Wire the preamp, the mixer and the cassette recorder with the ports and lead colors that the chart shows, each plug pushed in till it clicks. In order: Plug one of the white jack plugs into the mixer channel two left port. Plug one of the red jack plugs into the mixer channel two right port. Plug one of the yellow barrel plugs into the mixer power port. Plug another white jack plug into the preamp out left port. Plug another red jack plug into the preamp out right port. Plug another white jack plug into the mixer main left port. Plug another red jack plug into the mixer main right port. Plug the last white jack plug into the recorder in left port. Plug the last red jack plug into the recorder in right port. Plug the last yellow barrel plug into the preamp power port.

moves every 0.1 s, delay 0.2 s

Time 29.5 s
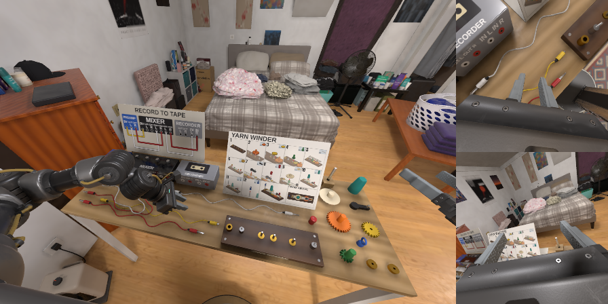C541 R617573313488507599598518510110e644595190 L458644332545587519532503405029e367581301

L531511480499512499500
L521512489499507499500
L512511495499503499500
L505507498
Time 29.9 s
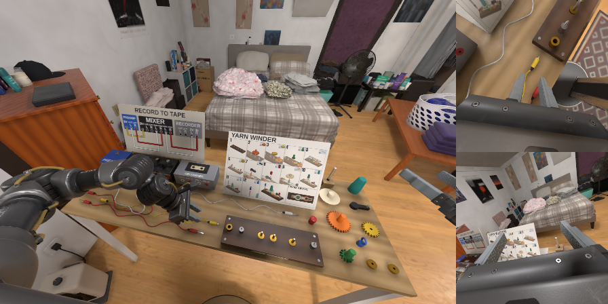C541 R617573313488507599598518510110e644595190 L473647322549587507512500401029e377586308

L501503499
L500501499
hold
hold
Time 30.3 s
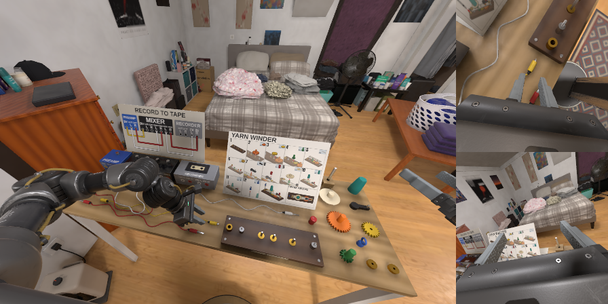C541 R617573313488507599598518510110e644595190 L475650322550586505511500401029e380589309

L503505500
L508511500
L513518500
L517522501501500500500
L515522501
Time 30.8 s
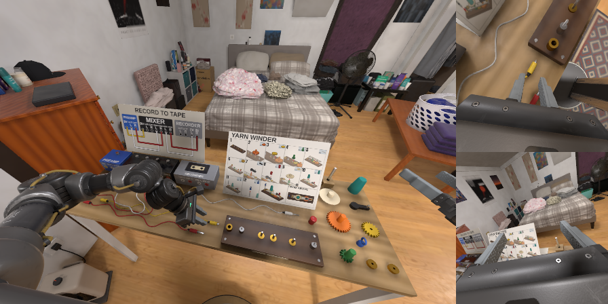C541 R617573313488507599598518510110e644595190 L477653322550586505511499401029e381591309

L512519501
L507514500
L504509499
L502504499500500500500
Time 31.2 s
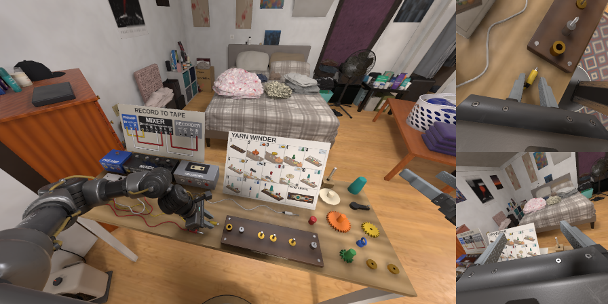C541 R617573313488507599598518510110e644595190 L483662323550586505511500401029e387598310

hold
hold
L500500499500500500472
hold
hold
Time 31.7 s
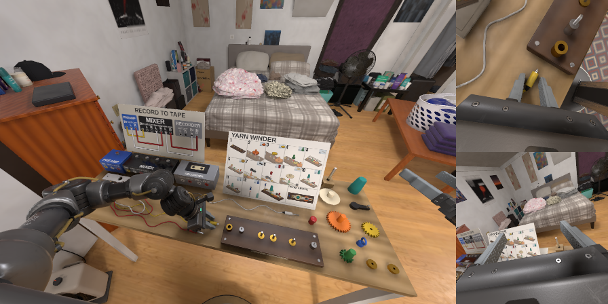C541 R617573313488507599598518510110e644595190 L484663323550587505511500401029e388599310

hold
hold
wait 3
L495495501
L490488504
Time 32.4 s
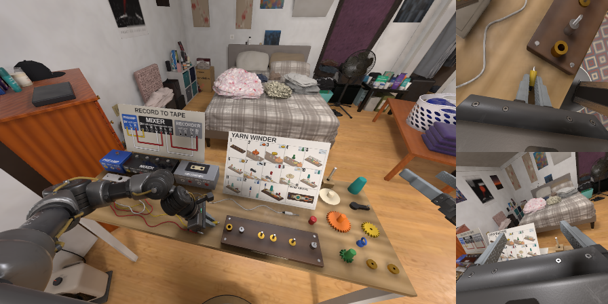C541 R617573313488507599598518510110e644595190 L484663323550587505511500401013e388599310

L482478508501497500500
L476470511501494501500
L470463513501492502500
L467460516502491502500
